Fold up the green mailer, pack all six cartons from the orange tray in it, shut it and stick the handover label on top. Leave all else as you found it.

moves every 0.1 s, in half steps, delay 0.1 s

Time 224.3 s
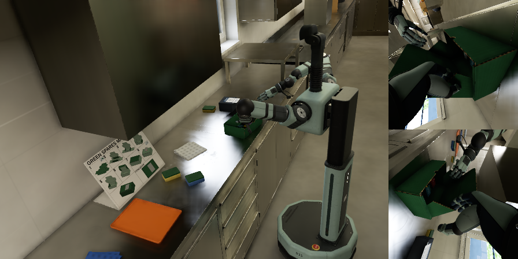C529 R586731739441567546427480435057t513505604i518574605m503574605r490575602e692684764 L535744695435556551442507419000t513466603i518454604m504454603r489456602e541674596

R517446522476516496500t500488499i500509500m500511500r500511500
R485436504478518496500t500489498i500511498m500511499r500509499 Lt502491497
R467430495478520496500t500489496i500511496m500511497r500511497e458436489
R462426492479522498500t500489495i500512494m500511495r500512495e456436485
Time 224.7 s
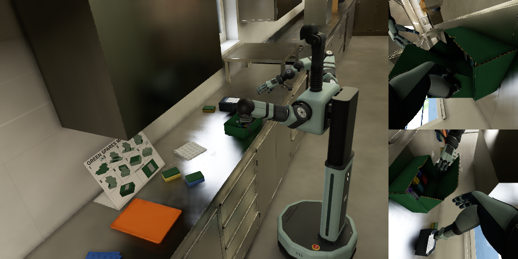C529 R588718743449576540418472449081t513491603i518587605m503588605r489587602e698680761 L536743695435556551442507419000t513466603i518454604m504454603r489456602e541674596

R464426491477522500500t499489494i500512493m500512494r500513494 Lm500501500
R466430491477522500500t499490494i500510493m500510494r500510494 Li499507497r501502499
R456458477483518498500
R443492458489510499500t500496498i500503498r500503498
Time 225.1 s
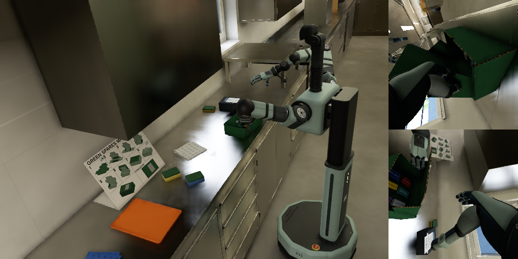C529 R579703741455582535411465469081t512478597i518601597m503601598r489602595e689666757 L536743695435556551442507419000t513466603i518454604m504454604r489455602e541674596

R436514447494506500500
R435516445494506500500
R435516445494508500500e404474468
R437514445496508499500
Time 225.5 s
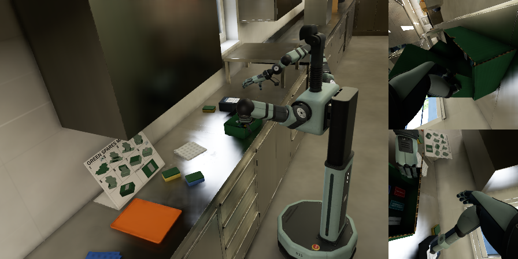C529 R563706728459585532409465477081t512476596i518603596m503603597r489604594e665654749 L535744695435556551442507419000t513466603i517454604m504454604r490455602e541674596

R437514445496506499500
R439514446494506500500
R458522445
R485528446
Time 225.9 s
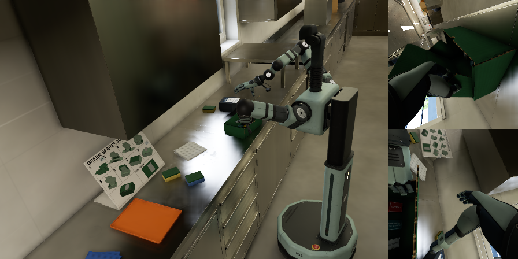C529 R551709717461587531408465482081t512476596i518603596m503603597r489604594e650652741 L535744695435556551442507419000t513466603i517455604m504454604r490455602e541674596

R501520460
R505510480
R504504493t501500499
hold
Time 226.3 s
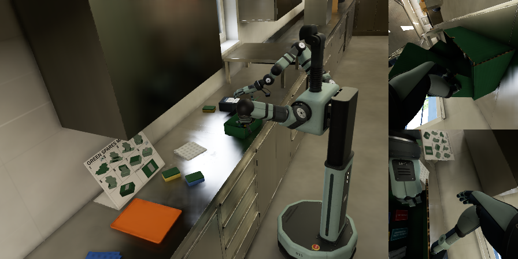C529 R549713710461586531408465482081t511476596i518603596m503603597r489604594e643651735 L535744695435556551442507419000t513466603i517455604m504454604r490455602e541674596

Lt502494498i500504498m500499500r500501500
Rt503499499
hold
Rt504499500 Lr500502499
R502500501 Li500504499m500501500
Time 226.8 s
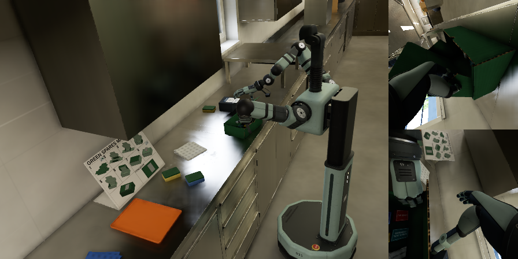C529 R549713710461586531408465482081t511476595i518603596m503603597r489604594e643651735 L535744695435556551442507419000t513466603i517454604m504453604r489454603e541674596

R501500504
R501502504 Lt501494498
hold
hold
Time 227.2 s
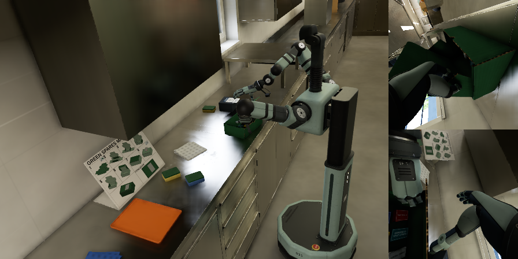C529 R549713710461587531408465482081t513475595i518603596m503603597r489604594e643651735 L535744695435556551442507419000t514466603i518454604m504453604r489455602e541674596

Rt501500499
Lt501495499r500501500
Lt500498500i500501500
Lt500501500i500499500m500499500r500499500
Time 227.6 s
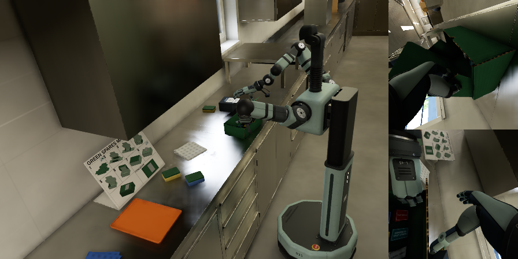C529 R549714710461587531408465482081t514476595i518603596m503603597r489604594e643651735 L535744695435556551442507419000t513466603i518454604m504453604r489454603e541674596

hold
Lt500501499i500499500m500498500r500499500
Rt500499499 Li500498500m500498500r500498500
Rt500498499 Lt500502500i500496500m500496500r500497500
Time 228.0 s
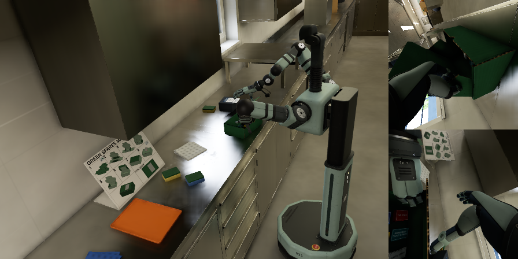C529 R549714710461586531408465482081t513476594i518603596m503603597r489604594e643651735 L535744695435556551442507419004t513469603i518453604m504452604r489453603e541674596

Rt499497498 Lt500507500i500492500m500493500r500492500
Rt499497498 Lt500513501i500489501m500489501r500487500
Rt499496498 Lt500514501i500490501
Rt500497498 Lt500508501
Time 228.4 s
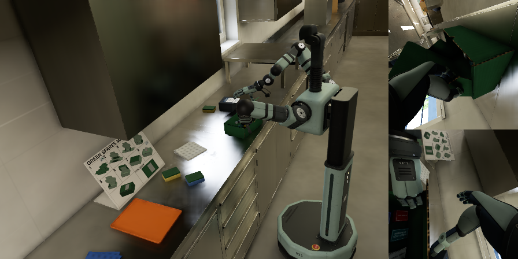C529 R549714710461587531408465482081t512473593i518603596m503603597r489604594e643651735 L535744695435556551442508419021t513478604i518444605m504443604r489444603e541674596

Rt500497498 Lt500502500
Rt501498498
Li500499500
L509496495498500499500t500501500i500498500m500498500r500498499
Rt501499499 L535488468490500488500t500505500i500495500m500495500r500495499
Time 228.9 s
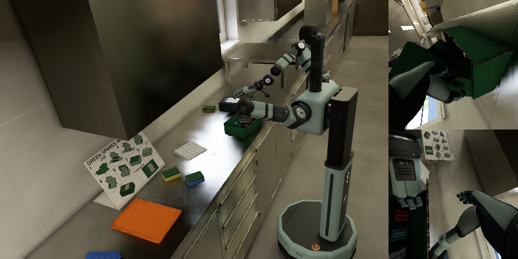C529 R549714710461586531408465482081t511471591i518603596m503603597r489604594e643651735 L535744695435556551442507419030t513482604i518440605m504440605r489439603e541674596

L553482437482500480500t500502500i500498500m500498500r500498500
Rt501499499 L523480425484498481500t500504500i500496500m500496500r500496500
L482484428488498487500t500506500i500494500m500494500r500494500
L473492449493500491500t500509500i500491500m500490500r500491500
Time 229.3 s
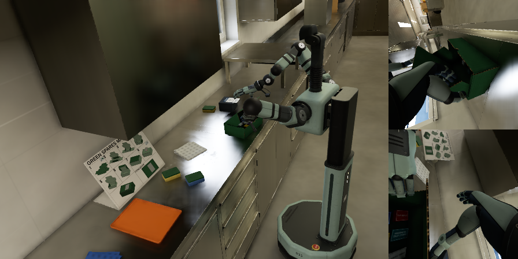C529 R549714710460586531408464482081t512470590i518603596m503603597r489604594e643651735 L541741682443568545443506418038t513486604i518436605m504436605r489435602e548668585

L482496472496500495500t500511500i500489500m500489500r500489500
L489498484497500497500t500512500i500489500m500488500r500489500
L492496486497500497500t500509500i500491500r500491500
L496500485497500497500e518448528
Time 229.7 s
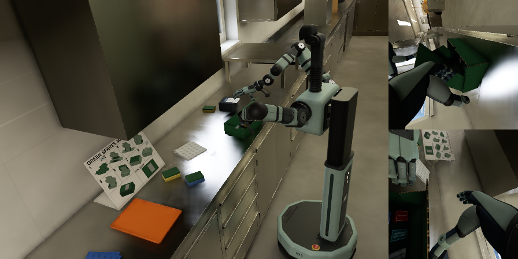C529 R549714710461587531408465482081t512470590i518603596m503603597r489604594e643651735 L537740676446572543443507418063t513498604i518423606m504422605r489422602e553670575

L495498483497500497500e533388588
L491492482e535402588
L489492484498498501500e521456544
L492496488e508488512
